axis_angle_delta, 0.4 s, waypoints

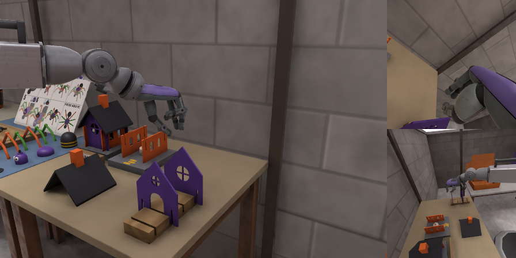R 550 -626 963, 8 -34 -94, 70 -65 29, 15, tips 16 32 122, 24 62 123, 6 63 123, -8 31 78, -18 32 71. Base. Camera -149 -780 1192, 94 14 -31, 14 -99 -1

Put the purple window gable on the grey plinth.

position: -3.2 -2.3 -0.6; rotation: -0.02 0.70 0.72 22.8; gripper: 1.5; thumb: 0.0 0.0 0.0; index: 0.0 0.0 0.0; middle: -0.1 0.0 0.0; ring: 0.0 0.0 0.0; little: 0.0 0.0 0.1
